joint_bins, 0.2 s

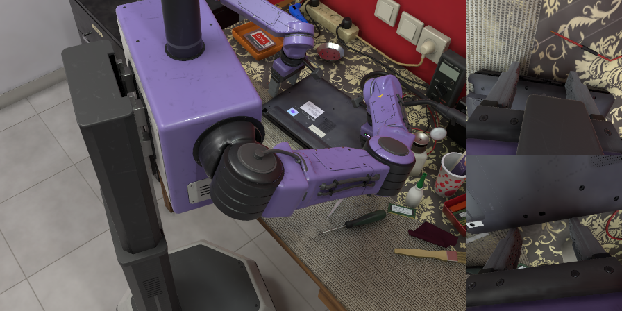R joints 71 4 80 61 42 94 -76, 536 -11 33, 6 -17 -98, 93 36 0, 70. L joints 53 65 97 108 33 97 -50, 409 325 34, -8 18 -98, 93 36 -1, 70. Torso joints 786. Base. Camera -107 -685 1096, 21 59 -78, 94 -34 -1

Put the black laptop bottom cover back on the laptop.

127 127 128 124 129 128 127 188 127 127 128 127 128 127 129 189 128 128 128 128
